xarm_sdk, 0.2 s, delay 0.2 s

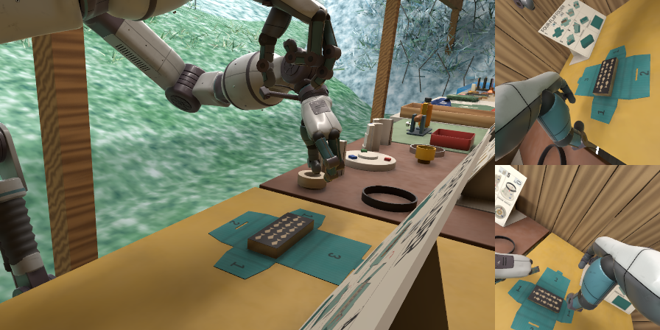R 702 245 289, 2 -1 -100, 100 4 2, 43, tips 22 13 151, 22 98 148, 9 55 93. L 700 407 82, 18 7 -98, -72 69 -8, 30, tips 23 -23 134, 24 -93 136, 9 -54 93. Base. Camera 1030 -337 335, -55 78 -28, 81 59 5
right.set_servo_cartesian([702.0, 245.5, 289.2, 179.1, 0.5, 92.5])
right.set_gripper_position(305)
right.move_thumb(21.8, 13.4, 151.4)
right.move_index(22.2, 98.5, 147.9)
right.move_middle(8.7, 54.8, 92.9)
left.set_servo_cartesian([700.2, 407.4, 82.2, -175.4, 10.1, -132.8])
left.set_gripper_position(214)
left.move_thumb(23.4, -23.3, 134.4)
left.move_index(24.1, -93.3, 136.3)
left.move_middle(8.5, -54.0, 93.1)
base.move(0.0, 0.0, 0.0)

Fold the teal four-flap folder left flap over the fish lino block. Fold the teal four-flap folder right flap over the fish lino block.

right.set_servo_cartesian([707.2, 204.7, 332.0, 177.8, 2.8, 105.1])
right.set_gripper_position(214)
right.move_thumb(24.0, 24.6, 136.4)
right.move_index(24.8, 90.7, 135.2)
right.move_middle(8.7, 54.8, 92.8)
left.set_servo_cartesian([704.2, 403.3, 69.2, -175.4, 10.2, -132.8])
left.set_gripper_position(212)
left.move_thumb(23.5, -23.3, 134.3)
left.move_index(24.0, -93.5, 136.3)
left.move_middle(8.5, -54.1, 92.5)
base.move(0.2, -0.1, 0.0)
